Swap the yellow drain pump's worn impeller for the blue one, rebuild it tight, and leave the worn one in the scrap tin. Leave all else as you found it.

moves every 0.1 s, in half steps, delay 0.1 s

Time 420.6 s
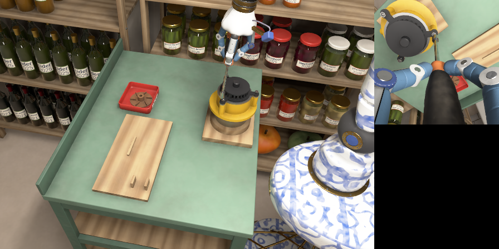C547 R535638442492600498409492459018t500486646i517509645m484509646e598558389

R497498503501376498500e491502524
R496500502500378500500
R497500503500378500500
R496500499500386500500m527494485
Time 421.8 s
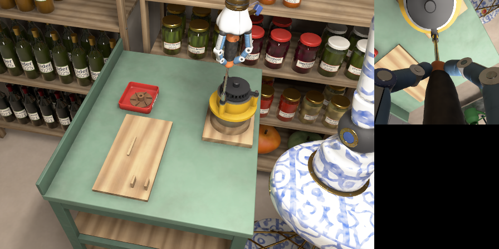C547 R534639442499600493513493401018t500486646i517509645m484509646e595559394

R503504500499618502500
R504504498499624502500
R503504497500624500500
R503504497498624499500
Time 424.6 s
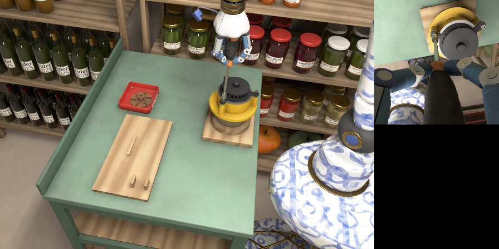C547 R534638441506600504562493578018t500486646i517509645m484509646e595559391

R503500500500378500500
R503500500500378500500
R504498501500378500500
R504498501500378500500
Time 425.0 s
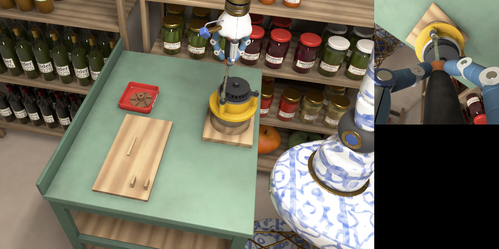C547 R534638441500600507479493597018t500486646i517509645m484509646e598558388

R503498503500378500500
R503500503501378498500
R502500504501378498500
R502498504501376498500
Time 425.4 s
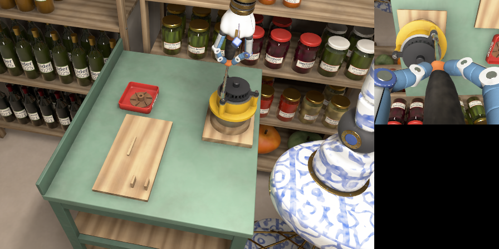C547 R535638441495600504411493545018t500486646i517509645m484509646e599558387

R500498503500376500500
R499500504500378500500
R499500504501378498500
R497500503501378498500
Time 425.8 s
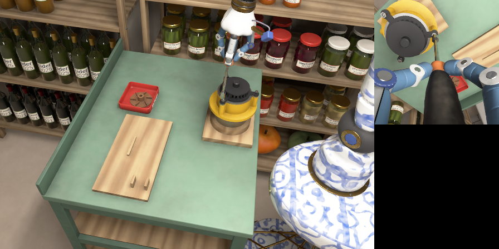C547 R535638442493600498409493458018t500486646i517509645m484509646e598558389

R497498503501378498500
R496498502500378500500
R497498500500376500500
R497500500500386500500
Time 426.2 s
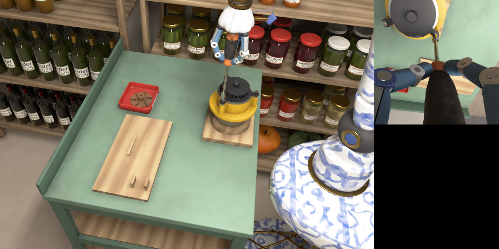C547 R534637442497600493476493403018t500486646i517509645m484509646e595559393

R497500500500428500500e499502514
R500500500500472500500
hold
hold
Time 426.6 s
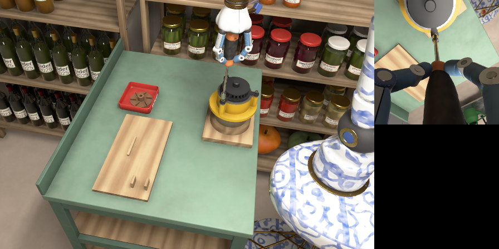C547 R534638442500600493519493402018t500486646i517509645m484509646e595559395

R498508499
R498516499502508501500
R501512498502550501500
R504502498500596500500
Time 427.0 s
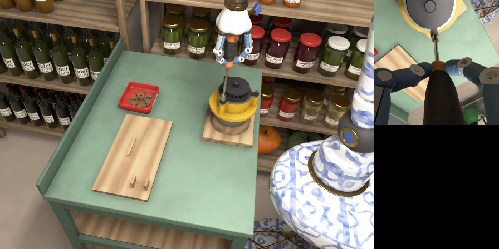C547 R534639442499600493513494401018t500486646i517509645m484509646e595559394

R506504499500618500500i473495485
R503504500499624502500
R504502498499624502500
R503502497497624500500
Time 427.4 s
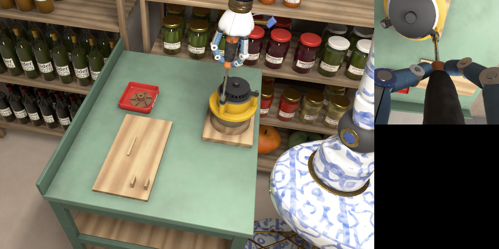C547 R534639442494600496435493424018t500486646i517509645m484509646e597558390

R501504498500624500500
R501504496500624500500
R501502496499624502500
R498502496499624502500
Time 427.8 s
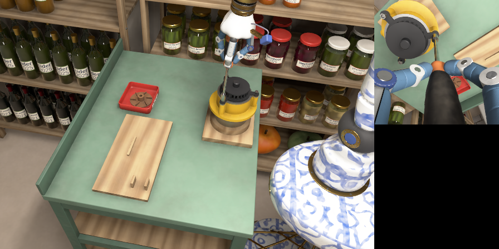C547 R535639441493600502400493503018t500486646i517509645m484509646e599558388

R497504497499624502500
R497504497499624502500
R497502497497624500500t501505498
R497504497497624500500t501505498
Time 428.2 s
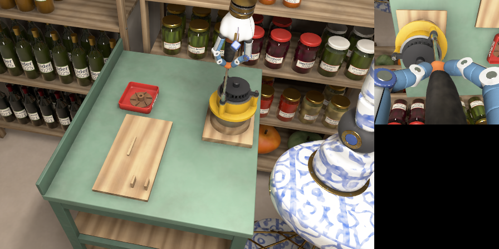C547 R535639441497600507440493580018t500486646i517509645m484509646e598558388

R496504499500622500500t501505498
R496504499500622500500t501505498
R496504502499624502500
R496504502499624502500
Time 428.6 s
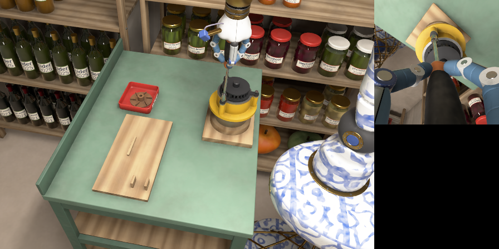C547 R534640440503600506524493597018t500486646i517509645m484509646e596559390

R496504502500624500500
R497504503500624500500
R498504506499624502500
R499502504499616502500
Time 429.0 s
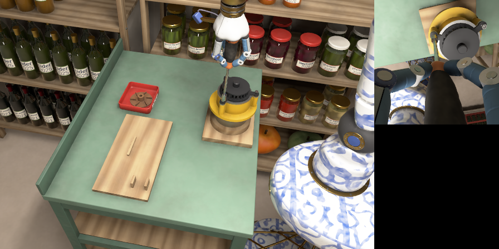C547 R533640441507600502591493541018t500486646i517509645m484509646e593559393

R500496503500574500500
R499488502500522500500t501505497
R500488497500456500500t501505497
R501492496500406500500t501505497
